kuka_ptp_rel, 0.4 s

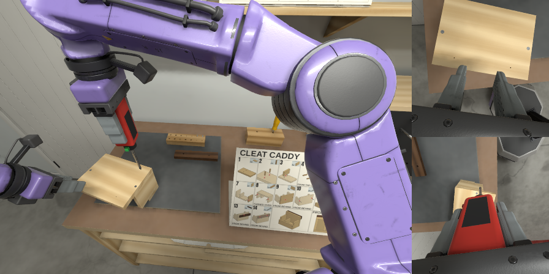R joints 140 -4 70 61 6 -120 25, 442 81 423, 0 0 -100, -97 24 0, 46. L joints 146 84 46 127 75 79 -15, 469 276 244, 41 -29 -87, -57 -82 0, 40. Torso joints 784. Base. Head -15 43. Camera 130 -20 656, 70 -20 -68, -27 -96 0

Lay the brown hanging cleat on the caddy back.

R: PTP_REL {A1 0.11, A2 -0.11, A3 -0.23, A4 -0.10, A5 0.20, A6 -0.11, A7 0.41}
R: GRIP(36.4)
L: PTP_REL {A1 -0.03, A2 0.05, A3 0.04, A4 -0.27, A5 0.52, A6 -0.14, A7 -0.78}
SET_base({forward 0.1, left 0.0, turn_left -12.28})
